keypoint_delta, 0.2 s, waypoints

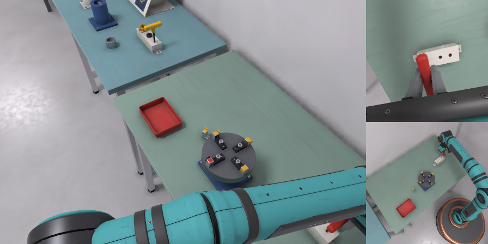R 383 667 211, 0 100 0, -52 0 86, 17. Camera 779, 0 78 62, 100 0 0

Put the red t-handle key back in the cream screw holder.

R500501500512501481489500519
